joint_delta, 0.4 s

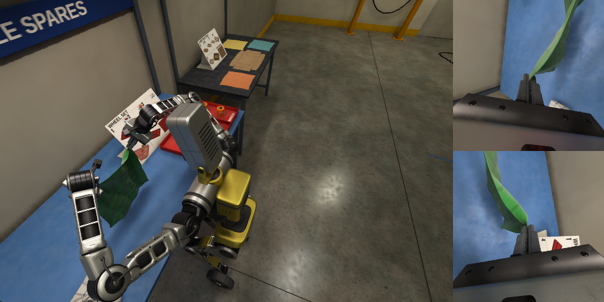R joints 125 19 -76 95 -84 87 -13, 422 29 329, 54 30 -79, 83 0 56, 3. L joints 153 64 -107 105 -72 90 -50, 416 288 329, 57 -11 -81, -82 0 -57, 2. Torso joints 312. Base. Camera -219 475 1005, 25 -63 -74, -93 -37 0

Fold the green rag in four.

R504507505514506505509503 L506509504508502510501498 B500500500
